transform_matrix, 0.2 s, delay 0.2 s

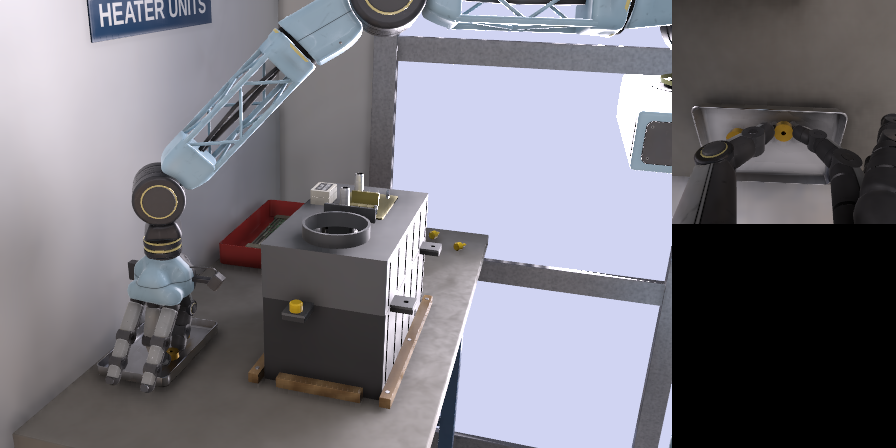R 855 302 28, 1 -2 -100, -1 100 -2, 23, tips 0 -25 176, 30 123 159, 0 21 178, -30 123 159. Base. Camera 276 1221 651, 28 -89 -35, -95 -30 2
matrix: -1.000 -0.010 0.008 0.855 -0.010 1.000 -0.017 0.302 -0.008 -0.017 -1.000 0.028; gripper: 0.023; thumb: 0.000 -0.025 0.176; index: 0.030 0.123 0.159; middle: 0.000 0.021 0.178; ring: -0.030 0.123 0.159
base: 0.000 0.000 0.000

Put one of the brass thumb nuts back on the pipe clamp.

matrix: -1.000 -0.010 0.009 0.855 -0.010 1.000 -0.018 0.301 -0.008 -0.018 -1.000 0.060; gripper: 0.007; thumb: 0.000 -0.017 0.174; index: 0.030 0.110 0.169; middle: 0.000 0.011 0.174; ring: -0.030 0.110 0.169
